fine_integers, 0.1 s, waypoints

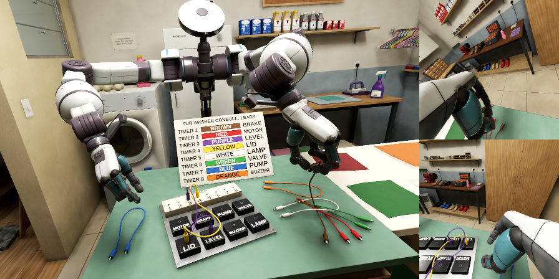R 847 -299 170, 0 51 -86, 100 -1 -1, 17, tips 22 32 153, 23 84 154, 8 55 93. L 977 161 254, -4 6 -100, -76 -65 -1, 0, tips 24 -43 133, 27 -70 135, 9 -56 79. Base. Camera 1442 -127 536, -93 8 -35, 11 99 -7
84734,-29918,16988,-19299,-19119,-5151,1701,2154,3175,15347,2301,8379,15449,832,5453,9290,97690,16068,25373,-28145,12979,1013,0,2394,-4303,13328,2726,-6960,13526,900,-5584,7905,0,0,0

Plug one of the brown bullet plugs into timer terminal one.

84658,-29881,16927,-19262,-19112,-5161,1714,2174,3167,15344,2290,8406,15448,825,5449,9296,98355,15769,31178,-27298,14369,1323,52,2497,-4973,13067,2853,-6284,13197,902,-5593,7907,22,-59,4
